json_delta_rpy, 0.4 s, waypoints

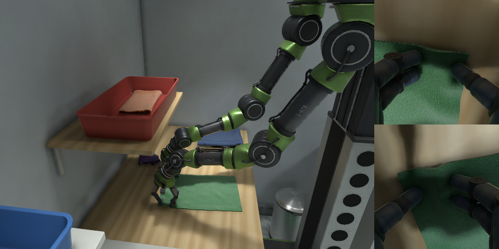R 624 -97 19, -2 -1 -100, -100 4 2, 32, tips 0 -25 145, 12 24 147, -12 24 146. L 608 92 19, -1 0 -100, 100 3 -1, 34, tips 0 25 145, 12 -25 146, -12 -26 147. Base. Camera 392 937 806, 13 -89 -43, -99 -14 0

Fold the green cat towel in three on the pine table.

{"right": {"position": {"x": -1.2, "y": -0.4, "z": -3.8}, "rotation": {"roll": 0.0, "pitch": 0.3, "yaw": 0.0}, "grip": 0.14, "thumb": {"thumb_x": 0.0, "thumb_y": 7.6, "thumb_z": -0.1}, "index": {"index_x": 0.0, "index_y": -8.5, "index_z": 0.0}, "middle": {"middle_x": 0.0, "middle_y": -7.6, "middle_z": 0.0}}, "left": {"position": {"x": -0.2, "y": -0.2, "z": -2.9}, "rotation": {"roll": 0.0, "pitch": 0.2, "yaw": 0.0}, "grip": 0.16, "thumb": {"thumb_x": 0.0, "thumb_y": -7.8, "thumb_z": 0.0}, "index": {"index_x": 0.0, "index_y": 5.9, "index_z": 0.0}, "middle": {"middle_x": 0.0, "middle_y": 7.6, "middle_z": -0.1}}, "base": {"forward": -0.1, "left": 0.0, "turn_left": 0.0}}
